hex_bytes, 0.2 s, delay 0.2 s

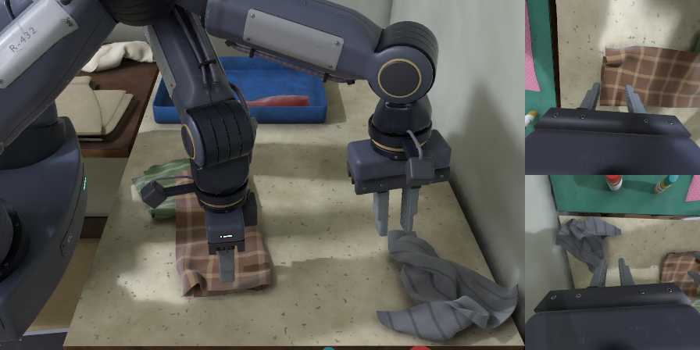R 170 459 527, 10 99 0, -99 10 -12, 22. L -53 559 561, -1 100 7, -14 -7 99, 46. Base. Camera 611, 0 59 81, 100 0 0

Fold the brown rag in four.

7FF7F77FE800800800CDB8047FD81980080080094F800800800
